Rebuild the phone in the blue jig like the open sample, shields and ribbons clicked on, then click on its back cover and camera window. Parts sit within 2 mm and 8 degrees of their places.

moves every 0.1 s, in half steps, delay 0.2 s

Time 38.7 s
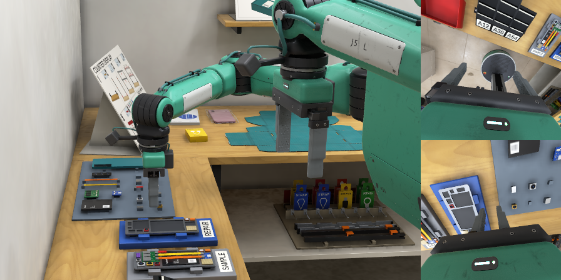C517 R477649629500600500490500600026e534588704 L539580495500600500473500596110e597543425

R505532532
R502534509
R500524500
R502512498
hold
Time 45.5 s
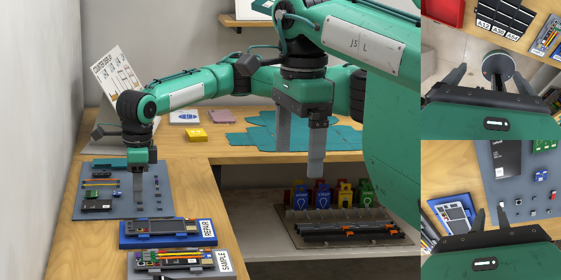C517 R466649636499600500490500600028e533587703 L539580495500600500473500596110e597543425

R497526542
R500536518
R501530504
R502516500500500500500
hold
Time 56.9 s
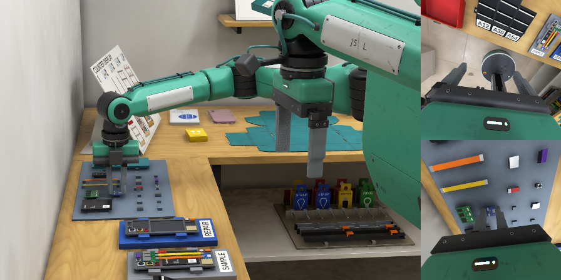C517 R451657661500600500600500510021e534591703 L539580495500600500473500596110e597543425

hold
R502480498e495488497
R505462495
R521450478
R540452458
R557468437
R569488421
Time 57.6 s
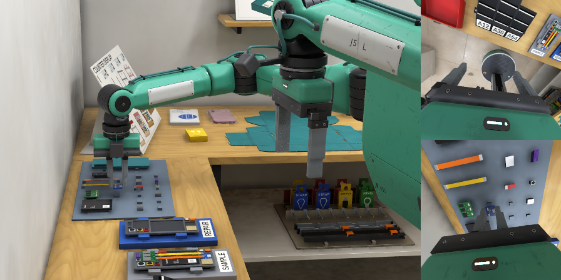C517 R454649658499600500600501510021e535588705 L539580495500600500473500596110e597543425

R575498414
R577500415e493498494
R576498417
R577498415500500500500
R577500415
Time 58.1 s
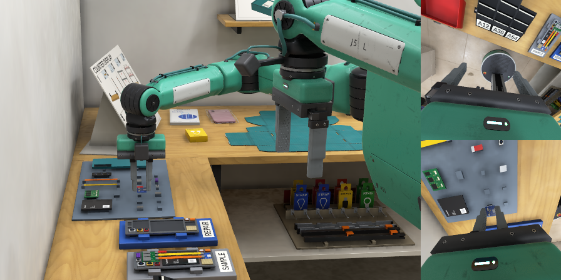C517 R472647636499600500600501510021e535588705 L539580495500600500473500596110e597543425

R572498418
R566498425
R560500434500500500500e469500466
R544502452
R527502469
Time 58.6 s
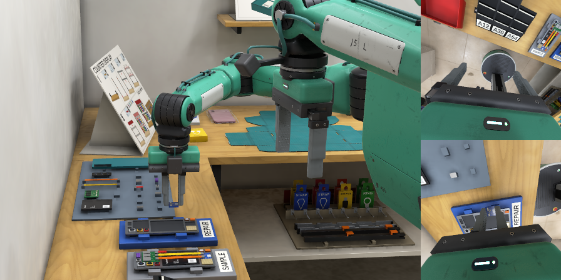C517 R491647615499600500600501510021e528589698 L539580495500600500473500596110e597543425

R519510480
R516514485
R510518492
R505518497
R502510500
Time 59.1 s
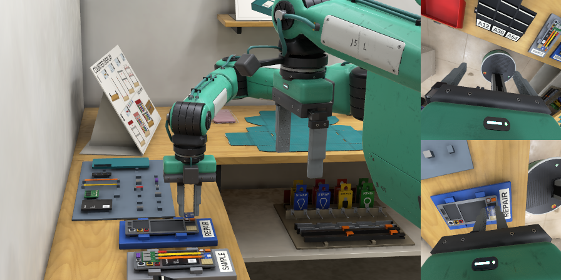C517 R497650607499600500600501510021e526590695 L539580495500600500473500596110e597543424

hold
hold
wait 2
R502502500
R503504503
R503502503498500498500
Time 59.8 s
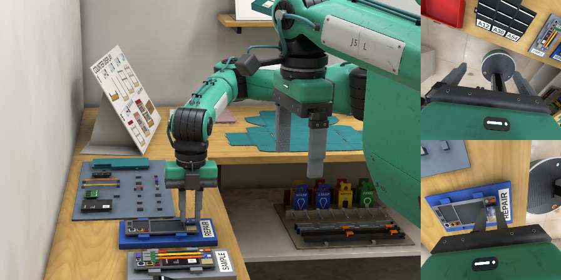C517 R497652607499600500600501510021e526591695 L539580495500600500473500596110e597543424

hold
hold
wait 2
R502500498
R502504498
R500506500
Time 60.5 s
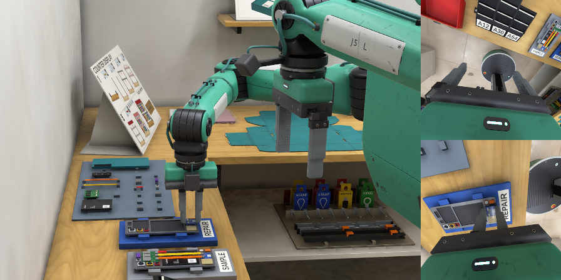C517 R497653608500600500600500510021e526591696 L539580495500600500473500596110e597543424

R500506500
hold
hold
hold
R502500500500500500510
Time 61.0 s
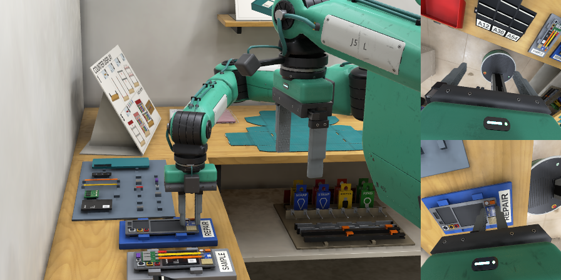C517 R497654607500600500600500510021e526592695 L539580495500600500473500596110e597543424

R502500500500500500505
R502500500
hold
R502492500
R501476504
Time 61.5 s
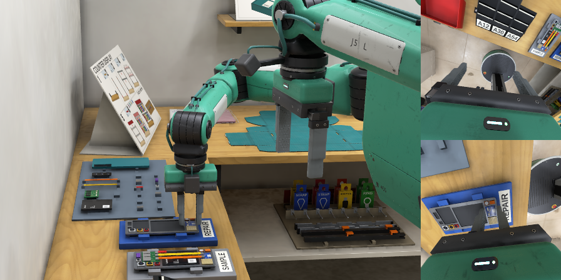C517 R497654607500600500600500510026e526592695 L539580495500600500473500596110e597543424

R494468525
R482474560
R472484588
R467492601e558486554
R467498603500500500496e558486550
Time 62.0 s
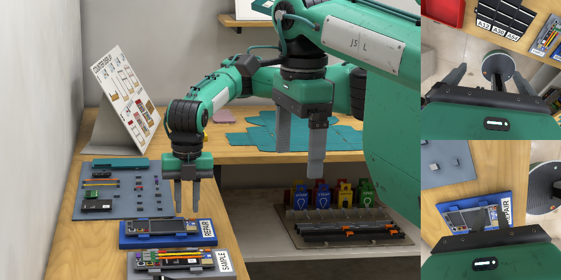C517 R494649619500600500600500509026e533589703 L539580495500600500473500596110e597543424

R467498603
R468498604
R468500604
R467498603
R467498601
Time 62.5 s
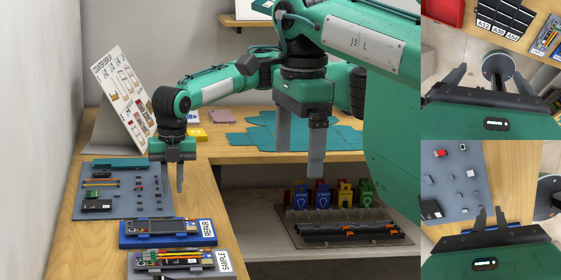C517 R484649648500600499600500510022e549587715 L539580495500600500473500596110e597543424

R470500596
R472504588
R479514567
R490532537
R497536514
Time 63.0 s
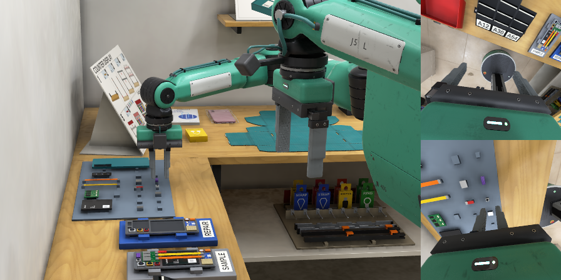C517 R476650672501600499600500510022e556586719 L539580495500600500473500596110e597543424

R500524502
R502512498
hold
hold
hold
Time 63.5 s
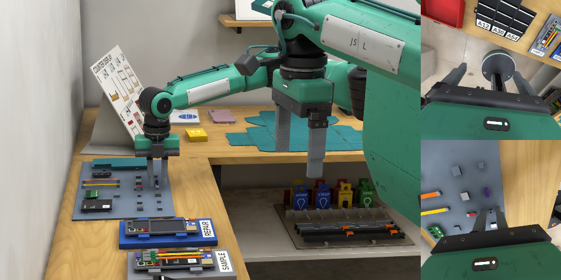C517 R476657674500600500600500510022e556587719 L539580495500600500473500596110e597543424

hold
hold
R500496498500500500485
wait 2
R502498500
hold
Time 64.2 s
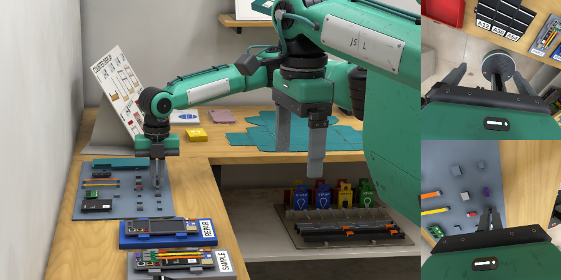C517 R476657674500600500600500510007e556587719 L539580495500600500473500596110e597543424

R502498498500500502497
R502498498
R502498498500500500500
hold
R502488498
R502472500
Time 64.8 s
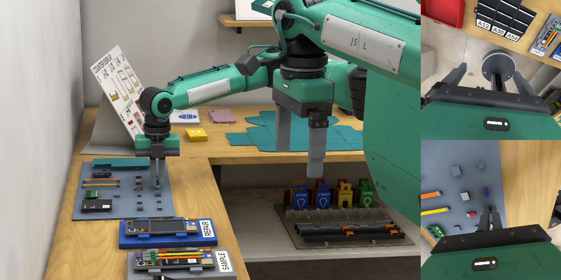C517 R476657674500600500600500510007e556587719 L539580495500600500473500596110e597543424

R500458484
R498452456
R492462426e454498477
R487480405e440498466
R485492392
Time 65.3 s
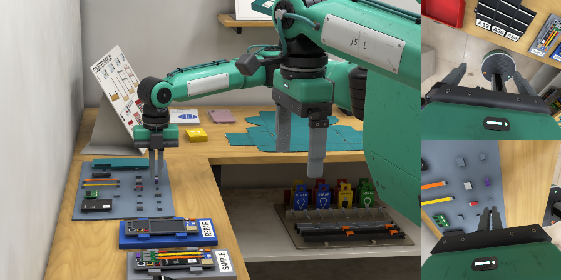C517 R474648666500600499600500509007e552587717 L539580495500600500473500596110e597543424

R486498388
R488500389
R487498393
R485498392e432504438
R486498390e430500429
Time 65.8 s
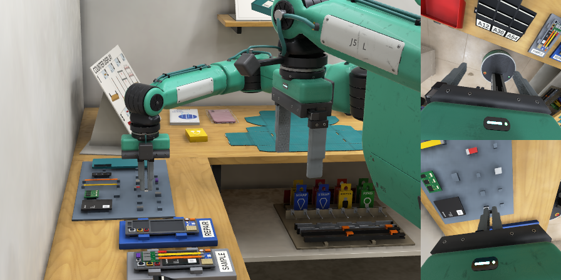C517 R470647636500600500600500509007e534588704 L539580495500600500473500596110e597543425

R485496392e436502428
R487498395e439502425
R490504408e448506429
R491514430
R495520458
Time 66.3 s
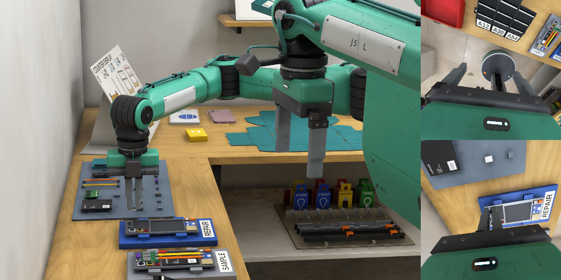C517 R466648608501600500600500510007e517589685 L539581495500600500473500596110e597544425

R500524484
R502516498
hold
hold
hold
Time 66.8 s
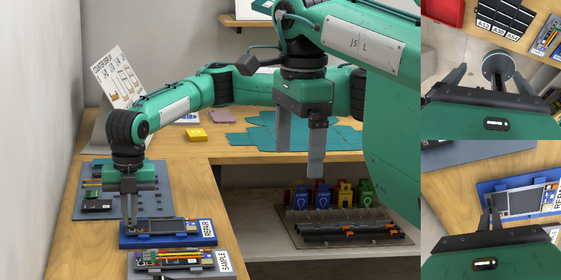C517 R465653602500600500600500509007e515591680 L539580495500600500473500596110e598543425

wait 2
R500500500
R500504500
R502508500
R502506500
R502502500
hold
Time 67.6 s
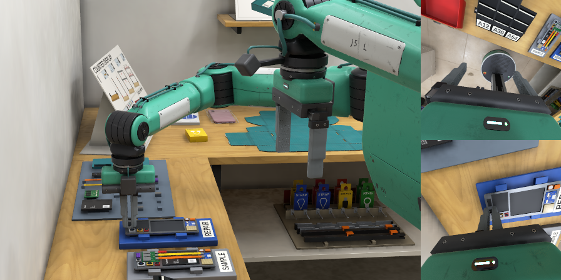C517 R465654602500600499600500510007e515592680 L539580495500600500473500596110e598543425

hold
hold
R502500500502500500505
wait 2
R502498500
R502496500
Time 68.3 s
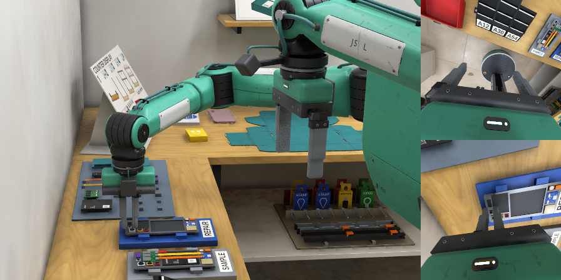C517 R465654602500600500600500510012e515592680 L539580495500600500473500596110e597543425

R502484502
R498470510
R483470537
R469480567
R458490587e520490531
R455496590498500500537e522490532
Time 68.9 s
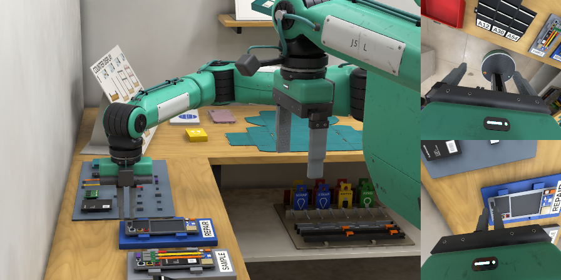C517 R461649610500600500600500509012e517590684 L539580495500600500473500596110e597543425

R455496592
R454498594
R454498594
R455498592
R455498592
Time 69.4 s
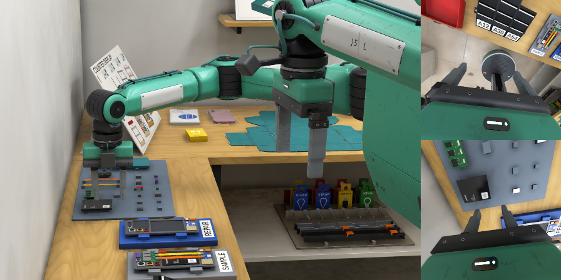C517 R448649635501600499600500510049e522589691 L539580495500600500473500596110e598543424

R455498588e500498500
R461504581e498498498
R469512565e494502492
R481528539e492508490
R493536513
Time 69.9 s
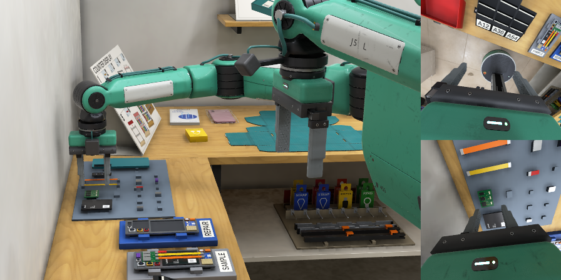C517 R437650658501600499600499509049e523589693 L539580495500600500473500596110e598543424

R500528502
R502516500
hold
hold
hold
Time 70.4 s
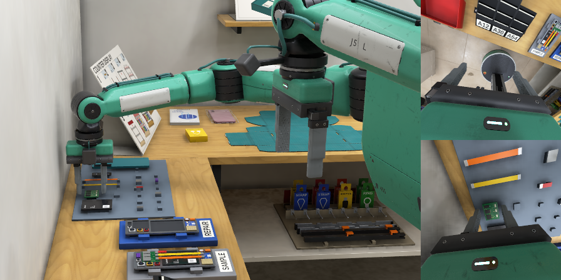C517 R436657660500600499600500510049e523591692 L539580495500600500473500596110e597543425

hold
R502498498
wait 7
R502498498500500500483
hold
hold
hold
hold
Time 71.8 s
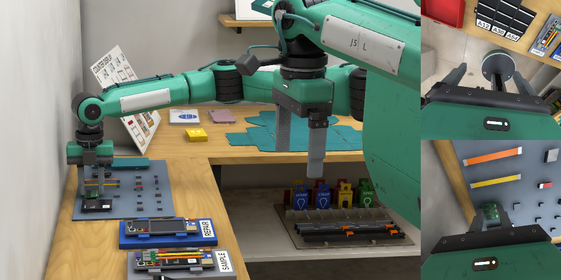C517 R436657660500600499600500510034e523591692 L539580495500600500473500596110e597543425

R502498500500500500497
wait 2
R502484498
R505468497
R514452483
R524448464
R540462441
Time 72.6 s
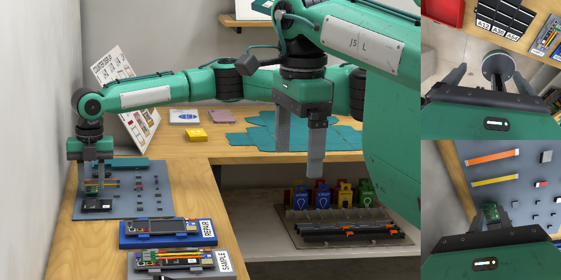C517 R437652659500600499600500509034e523590693 L539580495500600500473500596110e597543425

R552484424
R558496415e497496497
R559498413500500500500
R559496413
R558498415
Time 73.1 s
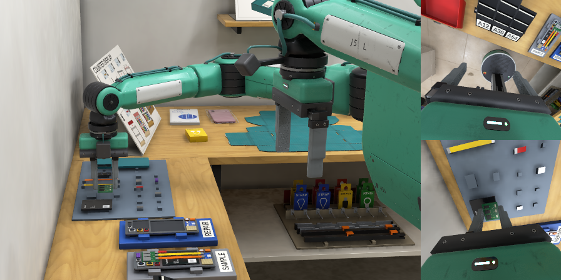C517 R449647639500600500600500510034e524588694 L539580495500600500473500596110e597543425

R558498415
R558500415e482502478
R555500418500500500500e479500473
R552502426e478502470
R542514442e483510476
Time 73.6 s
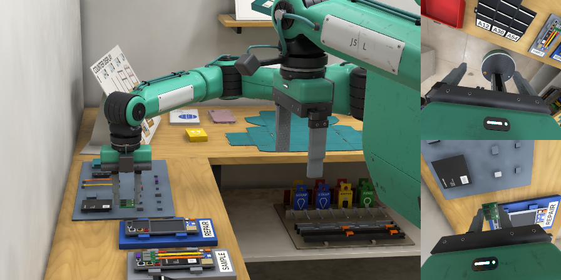C517 R464647616500600500600500509034e521589690 L539580495500600500473500596110e597543424

R527522463e488514481
R514522483e492510488
R505518495
R502508500
R500500500
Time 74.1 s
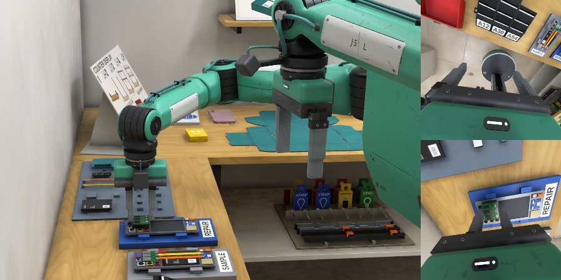C517 R470652606500600500600500509034e518591686 L539580495500600500473500596110e597543424

hold
hold
R502498500
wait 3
R502500500
R502504500
R502506502
R502506502
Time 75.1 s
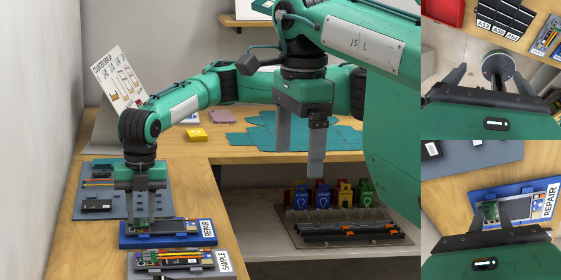C517 R470653606500600500600500509034e518591686 L539580495500600500473500596110e597543424

R502502500
hold
hold
R502500500500500500505
hold
hold
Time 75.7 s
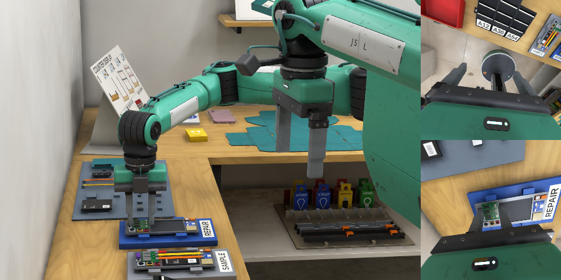C517 R470654607500600500600500509039e519592686 L539580495500600500473500596110e597543424

hold
R502492500
R503478503
R503468525
R505472561
R507482588
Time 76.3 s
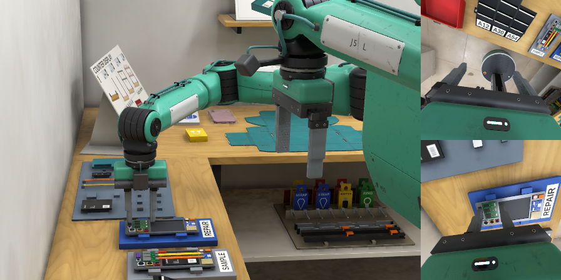C517 R470651609500600500600500509039e520590688 L539580495500600500473500596110e597543424

R508492600
R507498604500500500483e556492560
R507498606e557488556
R505498606e558488552
R505498606
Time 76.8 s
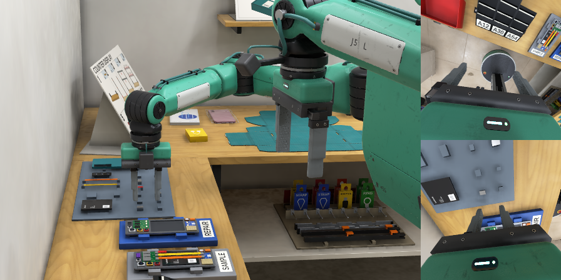C517 R472649635500600500600500510022e535588704 L539580495500600500473500596110e597543424

R507498606
R509498607
R507498606
R505498604
R507500596500500500500
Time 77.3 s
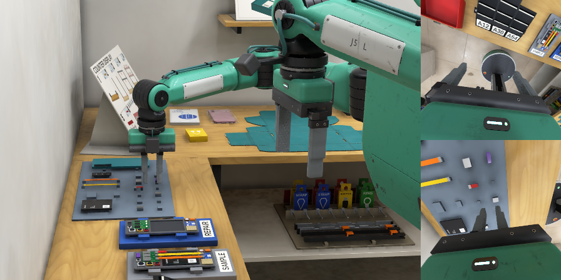C517 R473649665500600500600500509022e551587716 L539580495500600500473500596110e597543425

R507504586
R504516564
R502532535
R501534513
R502524500
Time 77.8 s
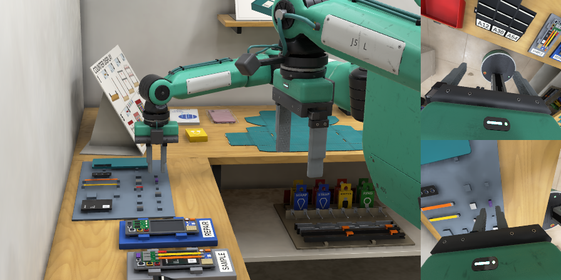C517 R475653685500600499600500510022e560587721 L539580495500600500473500596110e597543425

R502510498
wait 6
R502498500
hold
hold
hold
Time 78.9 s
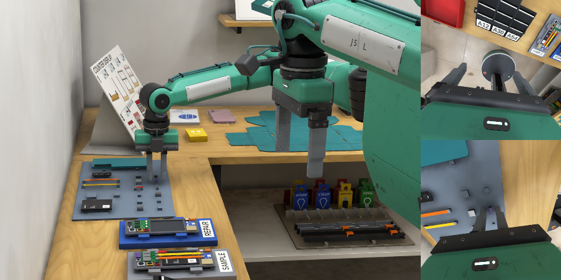C517 R474657685500600500600500510022e560587720 L539580495500600500473500596110e597543425

R502498498500500500485
hold
hold
hold
R502496498500500500497
hold
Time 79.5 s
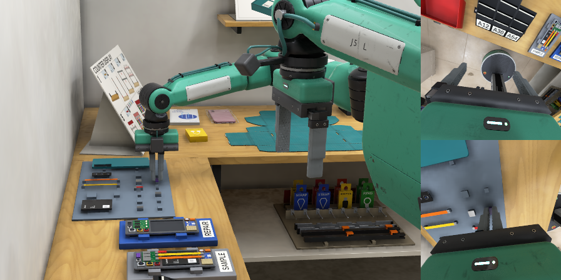C517 R474657685500600500600500509007e560587720 L539580495500600500473500596110e597543425

hold
R502498498
hold
R502490498
R502474500
R501460486
R498452463
R493460433
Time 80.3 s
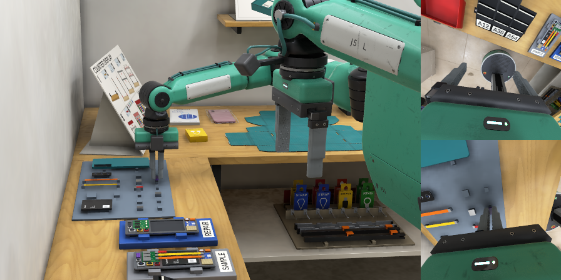C517 R475653685500600499600500509007e560587721 L539580495500600500473500596110e597543425

R489480411e448496476
R488492399
R489496395
R491498393
R491498395
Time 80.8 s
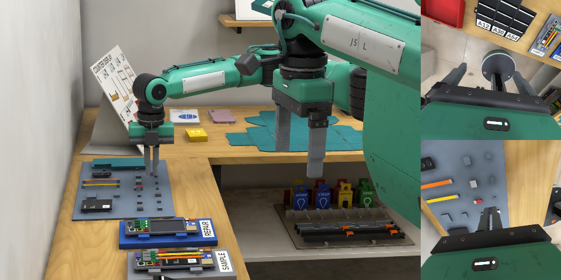C517 R471647664500600500600500509007e548586714 L539580495500600500473500596110e597543425

R491498395
R489496395
R488496397e434500440
R488498397
R488498397
